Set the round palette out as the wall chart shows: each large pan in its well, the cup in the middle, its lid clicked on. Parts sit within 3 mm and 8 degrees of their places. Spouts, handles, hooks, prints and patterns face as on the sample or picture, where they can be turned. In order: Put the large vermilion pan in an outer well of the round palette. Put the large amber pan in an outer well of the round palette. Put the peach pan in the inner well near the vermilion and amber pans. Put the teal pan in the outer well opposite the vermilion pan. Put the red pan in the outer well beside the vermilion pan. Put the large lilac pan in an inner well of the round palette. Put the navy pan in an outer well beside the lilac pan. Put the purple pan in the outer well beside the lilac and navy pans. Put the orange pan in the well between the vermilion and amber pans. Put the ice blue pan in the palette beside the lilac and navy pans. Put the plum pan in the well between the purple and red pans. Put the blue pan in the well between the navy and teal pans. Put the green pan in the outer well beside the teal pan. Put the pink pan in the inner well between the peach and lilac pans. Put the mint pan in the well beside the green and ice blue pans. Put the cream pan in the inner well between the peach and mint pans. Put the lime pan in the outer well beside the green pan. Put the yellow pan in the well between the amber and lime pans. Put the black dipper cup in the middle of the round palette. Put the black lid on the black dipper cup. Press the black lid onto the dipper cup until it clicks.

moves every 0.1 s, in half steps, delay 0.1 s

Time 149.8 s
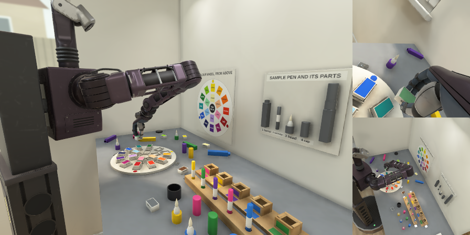C511 R449570471500600501422500562019t512524604i519556605m505555605r492535548l482534544e509494415

R528502454498456500500e527540450
R530508457498456500500e522544456
R530512459498456500500e518540462
R526518460500458500500e513538467
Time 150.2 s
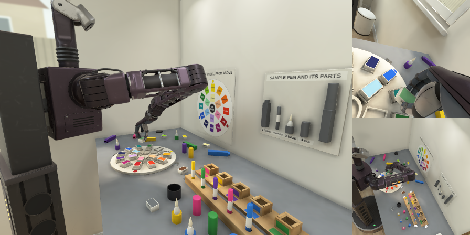C511 R456571462500600500407500537019t512524604i519556605m505555605r492535548l482534544e514502406

R524524464500460500500e508530479
R519528472500466500500
R509524485500474500500
R503516494500484498500
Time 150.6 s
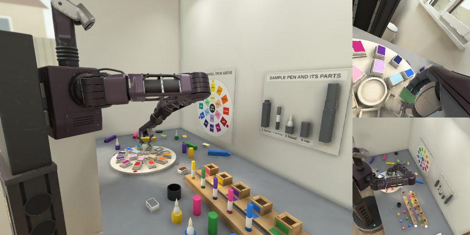C511 R460576455499600500401499513019t512524604i519556605m505555605r492535548l482534544e515508403

hold
hold
R498500500
hold
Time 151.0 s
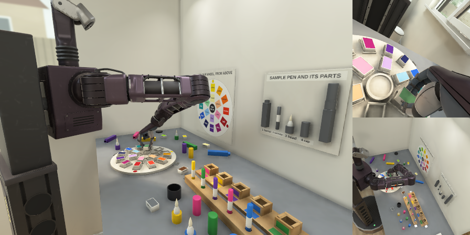C511 R461577455500600500400500508019t512524604i519556605m505555605r492535548l482534544e515508404

hold
R498506502498498502500
R498512502498496504500
R498516502
R498514500500498502500
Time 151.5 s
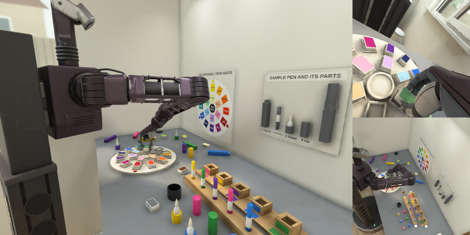C511 R461579455498600499400499506019t512524604i519556605m505555605r492535548l482534544e515510404

R498512500
R498510500
R498508500
Rt500510497i500495499m500494498r500501499l500501499
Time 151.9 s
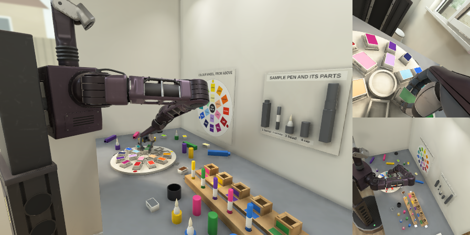C511 R461581455498600499400498506019t512524604i519556605m505555605r492535548l482534544e514512404

R498504500t500503499i500498499m500498499l500501500
Rt500499500i500501500m500501500r500499500l500500501
Rt500497500i500504500m500503500r500499501l500499501
Rt500496500i500506500m500505500
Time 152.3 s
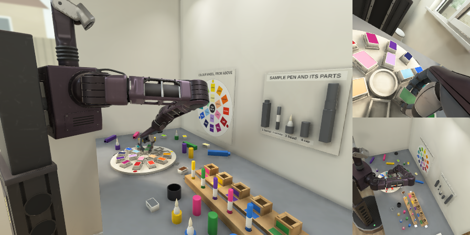C511 R461582455498600499400498506022t512522604i519557605m505556605r492535548l482534544e514512404

Rt501493500i500507500m500507500r500500503l501499502
Ri500504500r500499503l501499503
hold
Rt500499500r500500504
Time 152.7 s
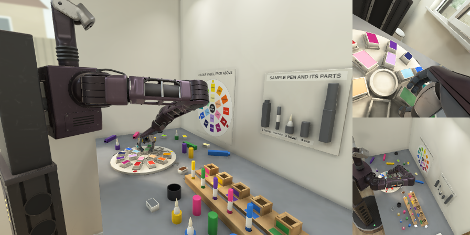C511 R461582455498600499400498506035t513515604i519563605m505563605r492534551l482533546e514512404

Rl500500501
R498498502l500500501
Rr500500502l500500501
Rl500500501
Rl500500501
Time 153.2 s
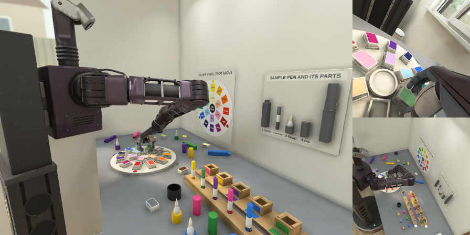C511 R461582455498600499400498506036t513515604i519563605m505564605r492534555l482533549e514512405

Rl500500502
hold
R498494500
R498484500
R498464500
R496440500
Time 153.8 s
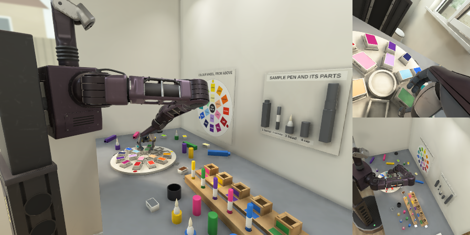C511 R461580455498600499400498506036t513515604i519563605m505564605r492534555l482533550e514512404

R496424500
R498418500e503450486
R498428500e501454490
R498448500
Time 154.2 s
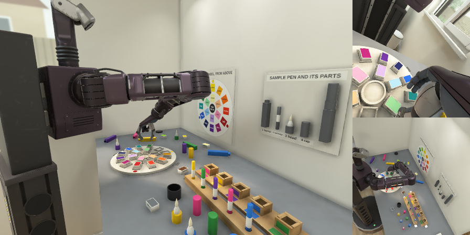C511 R461564455498600500400498506036t513515604i519563605m505564605r492534555l482533550e515502402

R496470502
hold
R498496502
hold
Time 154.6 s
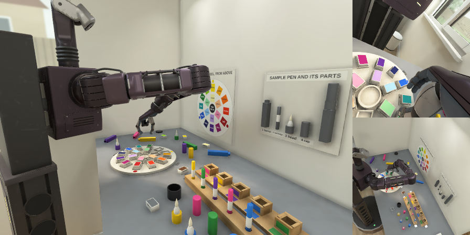C511 R460560455498600499400498506036t513515604i519563605m505564605r492534555l482533550e515500401

R498500500
B500501500
B501509500
B502524500
B504540499
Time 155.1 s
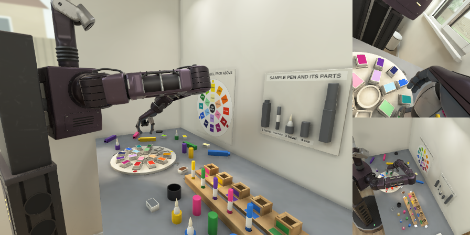C511 R458560457498600500400498506036t513515604i519563605m505564605r492534555l482533550e512500405

B505550499
B505553499
B505549499
B504539499
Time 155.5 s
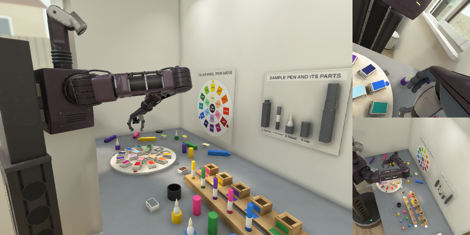C511 R442560474498600499400498506036t513515604i519563605m505564605r492534555l482533550e497500420

B502522500
hold
hold
hold
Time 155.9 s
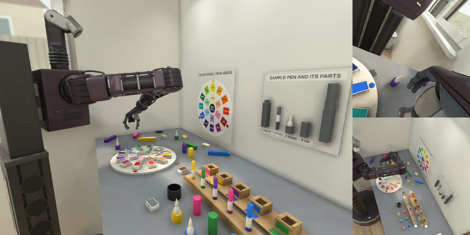C511 R438560478498600499400498506036t513515604i519563605m505564605r492534555l482533550e493500424

hold
hold
hold
hold
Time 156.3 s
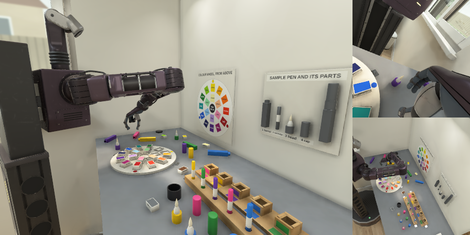C511 R439560478498600499400498506036t513515604i519563605m505564605r492534555l482533550e493500424

hold
R506500501500506500500
R516500502498512500500
R534500501498522500500
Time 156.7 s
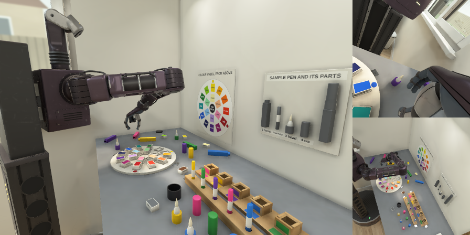C511 R441560478498600499401498510036t513515604i519563605m505564605r492534555l482533550e494500422

R546498500498532500500
R556498499498538500500
R560500500496540500500
R562500502496542500500
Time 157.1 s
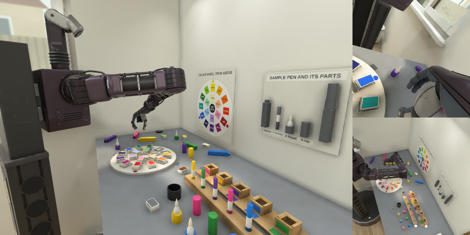C511 R451560478497600498406498533036t513515604i519563605m505564605r492534555l482533550e495501413

R562500502496542500500e502492458
R562500502498542500500
R562498502498540502500
R562498500498540502500
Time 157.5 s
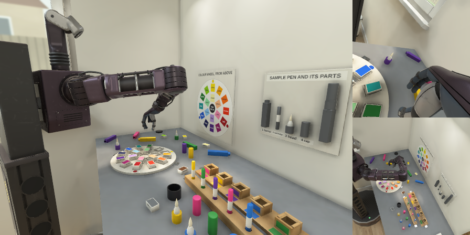C511 R464560478496600497419498558036t513515604i519563605m505564605r492534555l482533550e496500405

R562498502498540502500
R562500502498540500500
R562500502496542502500
R562500500498542502500e498494476
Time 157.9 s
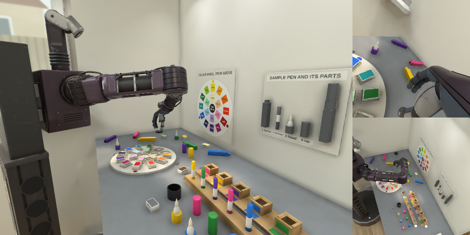C511 R477560478493600496438499579036t513515604i519563605m505564605r492534555l482533550e496501399

R560500500498542502500
R562498500498540502500
R562500502498540502500
R562498502498540502500
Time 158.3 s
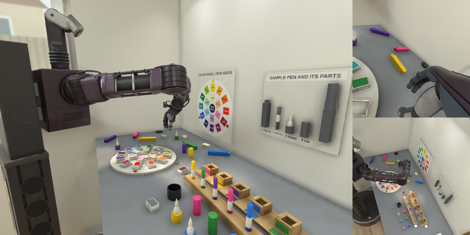C511 R489560478490599497463499593036t513515604i519563605m505564605r492534555l482533550e495500396

R560498502500542502500
R560500500500542502500
R562502500500540502500
R562502500498540502500e500494502
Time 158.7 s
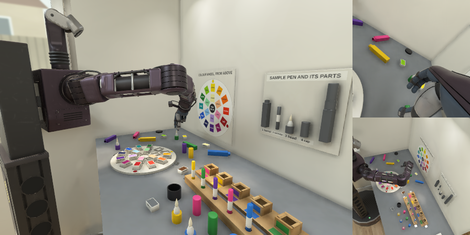C511 R502560478487599500490499600036t513515604i519563605m505564605r492534555l482533550e495500394

R560504502500540502500e500490504
R560506502500542502500
R560508500500542502500
R560510500500542502500e501508506
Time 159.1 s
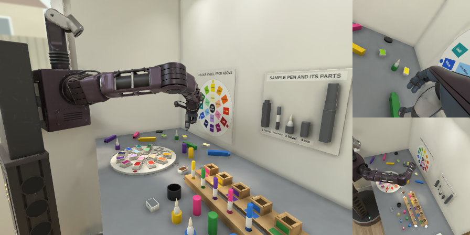C511 R514562479485599503518500598036t513515604i519563605m505564605r492534555l482533550e495499395

R560512500500542502500e501512506
R560518500500540502500e503510514
R558520500502540500500e503510514
R554526501502542500500e502514516
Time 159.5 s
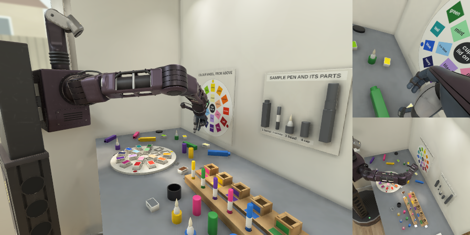C511 R527565479485599507545500589036t513515604i519563605m505564605r492534555l482533550e495501398

R550528501502542502500
R544536500502540502500
R536538499502536500500e502520518
R522534500500528500500e501524510
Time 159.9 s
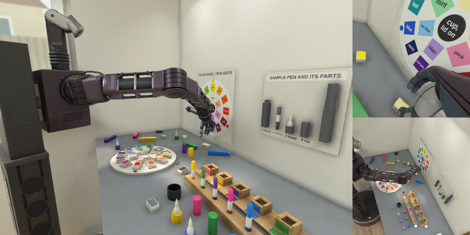C511 R536572479486598513567500574036t513515604i519563605m505564605r492534555l482533550e496504402

R510524501500520500500e499516506
R502512500
R498504500
hold
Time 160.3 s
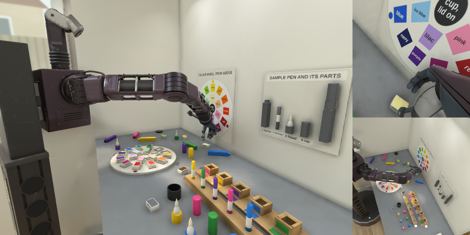C511 R538575479487598514573500568036t513515604i519563605m505564605r492534555l482533550e496506403

hold
R496510500
R496520500
R498528498
R498530500
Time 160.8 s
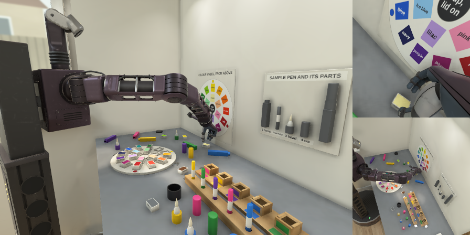C511 R538578479487598514573500568036t513515604i519563605m505564605r492534555l482533550e496507404

R498528500
R498522500t500505500i501496500m500495500
R496514500
R496508500502502500500
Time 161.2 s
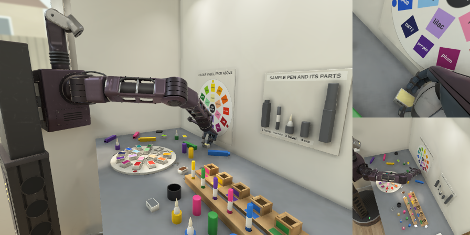C511 R538584479487598514573500568030t513518604i520560605m505560605r492534555l482533550e496510405

Rt500504500i500496500m500495500
R498500500
Rt500503500i500497500m500495500
Rt500504500i500497500m500495500
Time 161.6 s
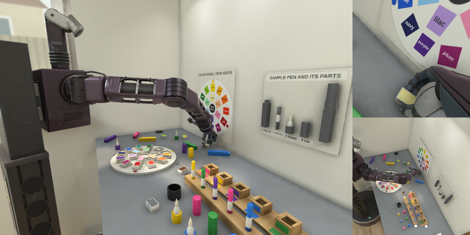C511 R538584479487598515574500568023t513521604i520557605m505556605r492534555l482533550e496511405

Rt500499500i500497501m501500500
Ri500496501m500501500
Rt500506499i499499500m500497499
R496490500t501513497i499498498m500493498r500500498l500500498
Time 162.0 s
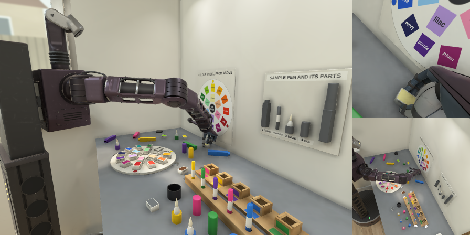C511 R538584479487598515574500568023t513520605i520555606m505556606r492534555l482533550e496511405

R496476498t501518495i499496498m500492497l501500498
R485458493500494500500t501516496i499494498r500500497
R461444484500482500500i499493498m499491497l501500498
R442444474500472500500t501514496r500500498
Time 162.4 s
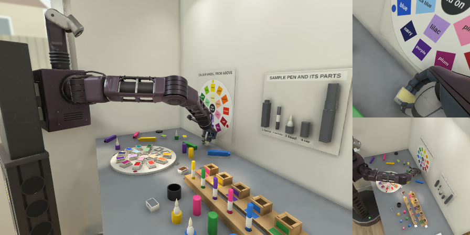C511 R536579478487598514572500569019t513523604i520556605m506555605r492534553l483533548e496509403

R431454469500464500500r499500498l500500498e492478437
R427466467500460500500e490486437
R423476465500458500500r500500498l500500498e489494443
R421480464500458500500
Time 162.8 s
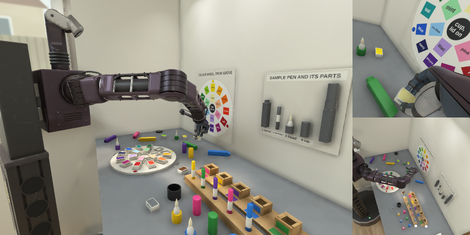C511 R521570471484598510550499586019t513523604i520555605m505554606r492534550l482533546e494504388

R419486464500458502500r500501498l500501498
R419492464500458502500
R419496464498456502500
R419498464498456500500
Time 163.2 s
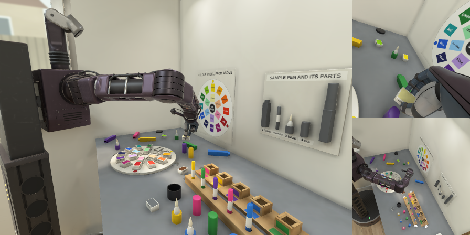C511 R508569465482598506528499596019t513523604i520555605m505554606r492535549l482534544e492505380

R419498464500456502500t500515496r500501499l500501499
R419500464500458502500
R419502464500458502500
R419506464500458500500
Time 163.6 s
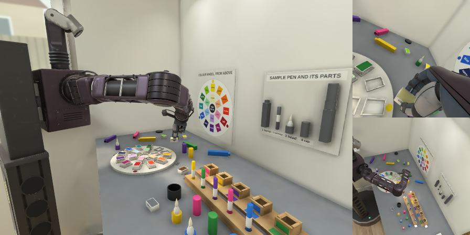C511 R493568457481598500500500600019t513523604i520555605m505554606r492535548l482535543e489507373

R421510464500458500500
R425518467500458502500
R430528471498460502500
R446532477498466500500
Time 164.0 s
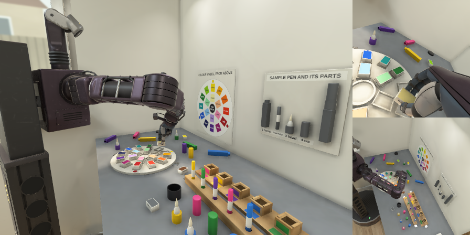C511 R478571450482598495471499596019t513523604i520555605m505554606r492535548l482535543e487508369

R465530487500476500500
R482522494500486502500
hold
hold
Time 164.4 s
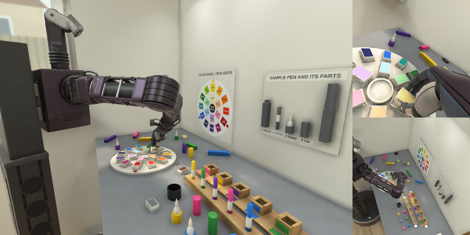C511 R472577447482598492457500590019t513523604i520555605m505554606r492535548l482535543e488510370

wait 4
R500500502
hold
hold
Rt499514496r500501499
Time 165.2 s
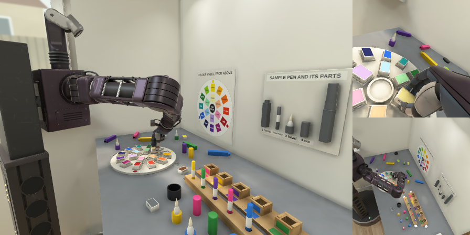C511 R472577448482598492457500590019t513523604i520555605m505554606r492535548l482535543e488510370

hold
R498500502500498498500
R498504502503496494500
R496510504503492492500e506494505
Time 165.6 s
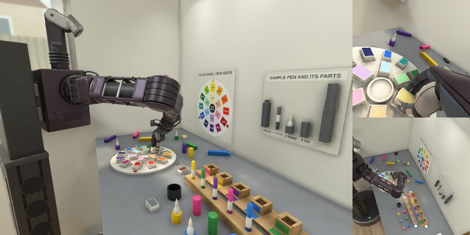C511 R472577448483598492457500590019t512523604i520555605m505555606r492536547l482535543e488510370

R496514502503494492500
R498514502501496494500
R498514502
R498510502
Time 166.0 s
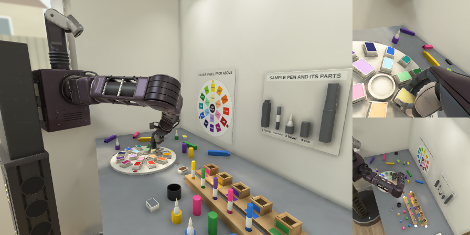C511 R472580448488599493453501588019t512523604i520555605m505555606r492536547l482535543e488509372

R498508502
R498506500t501511497i500496499m500493497
R500506500t500504499i500499499m500498499
Rt500499500i500501500m500501500
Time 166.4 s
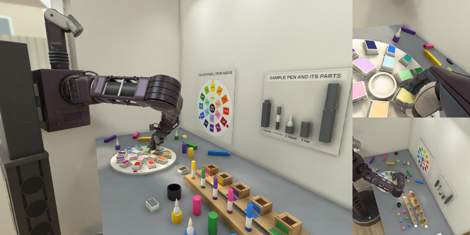C511 R472581448488599493453501588020t513523604i520555605m505555605r492536547l482535543e489509372

Rt499497500i500503500m500503500
Rt499495500i500505500m500505500
R498502502t500492500i500508500m500510500r500499504l500500502
Rt500495500i500505500m500509500r500499503l500499503
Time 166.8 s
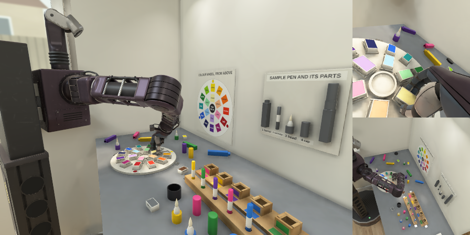C511 R472581448488599493453501588028t512519604i520559605m505558605r492536547l482535543e489510372

Rm500504500r500498506l501498505
Rr500500503l500499503
R498496502m500499500r500501503l500500502
R498484502r500500502l500500501
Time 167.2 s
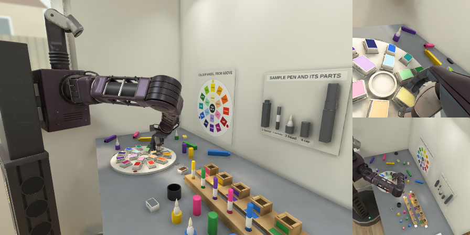C511 R472581448488599492453501588037t512515604i520563605m505564605r492535553l482533548e489510373

R499468508500502500500l500500501
R501458530502510500500r500499502l501499502
R503458557502522498500l500500501
R503468573500532496500l500500501
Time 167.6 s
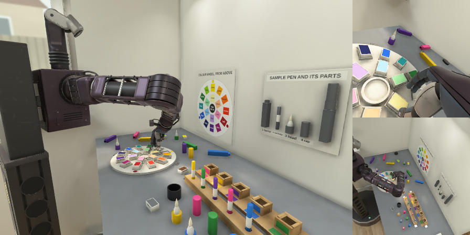C511 R472575452488599494457500590037t512515604i520563605m505564605r492534555l482533549e489509372

R503480575500540496500l500500501
R501488576500542496500
R501494574502542496500
R501496574502542496500e516488566
